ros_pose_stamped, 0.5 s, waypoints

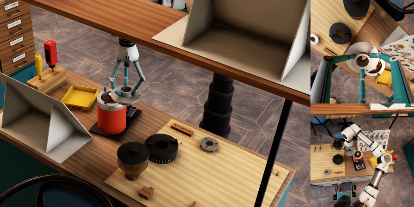R 562 -170 1079, 0 0 -100, 13 -99 0, 44, tips 0 -28 198, 25 15 199, -25 15 199. Base. Camera 1653 625 1991, -70 -42 -58, -55 83 6
pose: {position: {x: 0.5620, y: -0.1697, z: 1.0794}, orientation: {x: -0.998, y: -0.067, z: 0.002, w: 0.000}}
gripper: {position: 0.0442}
thumb: {thumb_x: 0.0000, thumb_y: -0.0276, thumb_z: 0.1983}
index: {index_x: 0.0247, index_y: 0.0148, index_z: 0.1988}
middle: {middle_x: -0.0251, middle_y: 0.0146, middle_z: 0.1990}
base: {forward: 0.0000, left: 0.0000, turn_left: 0.000}

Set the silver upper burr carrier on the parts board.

pose: {position: {x: 0.6076, y: 0.0381, z: 1.0397}, orientation: {x: -0.976, y: 0.217, z: -0.001, w: -0.001}}
gripper: {position: 0.0295}
thumb: {thumb_x: 0.0000, thumb_y: -0.0044, thumb_z: 0.1913}
index: {index_x: -0.0063, index_y: -0.0041, index_z: 0.1867}
middle: {middle_x: 0.0060, middle_y: -0.0041, middle_z: 0.1869}
base: {forward: 0.0000, left: 0.0001, turn_left: 0.000}
